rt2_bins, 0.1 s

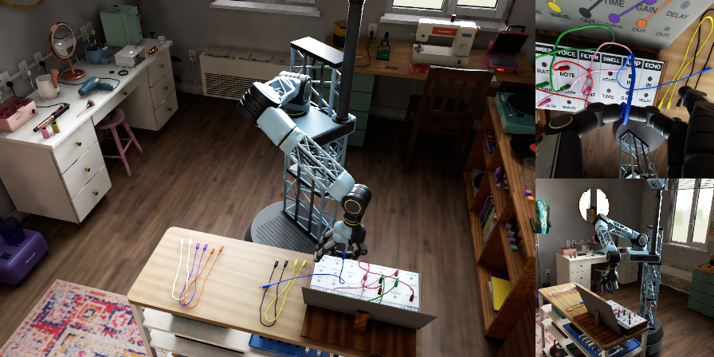R 343 655 184, 6 -1 -100, 68 -73 5, 5, tips 0 -16 157, 30 94 176, 0 12 159, -30 94 176. Base. Camera 1189 1318 1410, -46 -62 -63, -80 60 0

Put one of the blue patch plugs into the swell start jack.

0 129 138 121 128 128 127 255 128 128 128 128 128 128 128 128 128 128 128 128 128 128 128
